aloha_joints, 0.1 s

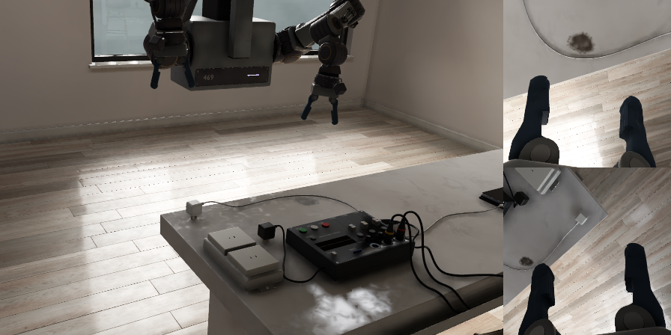R joints 154 -13 -52 101 -61 -50 -143, 372 -330 362, 12 4 -99, -47 -88 -9, 72. L joints 127 18 60 95 61 -34 138, 412 92 252, 3 -13 -99, -50 -86 9, 72. Torso joints 631. Base. Camera 1512 -822 645, -78 50 -37, 51 86 7
[2.225, 0.312, 1.046, 1.651, 1.067, -0.590, 2.413, 1.00, 2.693, -0.224, -0.906, 1.762, -1.066, -0.874, -2.492, 1.00, 0.631, 0.000, 0.000, 0.000]

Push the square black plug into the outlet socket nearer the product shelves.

[2.225, 0.311, 1.046, 1.651, 1.067, -0.590, 2.414, 1.00, 2.693, -0.224, -0.906, 1.761, -1.066, -0.875, -2.492, 1.00, 0.631, 0.000, -0.001, -0.039]
